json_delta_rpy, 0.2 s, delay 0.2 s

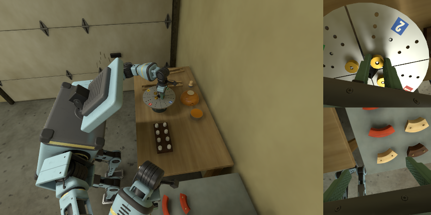R 420 -362 1025, 1 0 -100, 0 -100 0, 110. L 561 300 942, 0 0 -100, -46 -89 0, 25. Base. Camera 429 -549 1769, 10 66 -74, 99 -15 0

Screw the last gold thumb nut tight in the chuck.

{"left": {"rotation": {"roll": 0.0, "pitch": 0.0, "yaw": 6.3}, "grip": 0.36}}
